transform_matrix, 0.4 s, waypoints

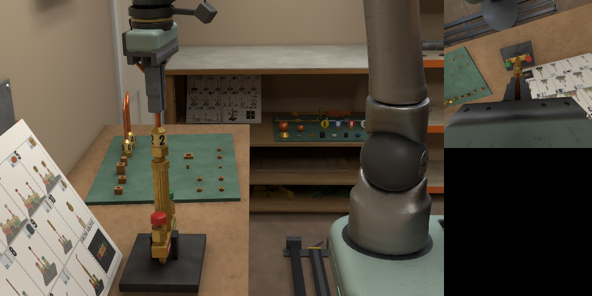R 444 101 298, 0 0 -100, 16 99 0, 8. Base. Camera 291 985 549, 5 -94 -35, -100 -5 -2
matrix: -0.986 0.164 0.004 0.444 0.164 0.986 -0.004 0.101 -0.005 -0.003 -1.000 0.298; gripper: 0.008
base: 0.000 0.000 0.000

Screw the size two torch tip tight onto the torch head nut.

matrix: -0.878 0.478 0.002 0.444 0.478 0.878 -0.005 0.100 -0.004 -0.003 -1.000 0.301; gripper: 0.000
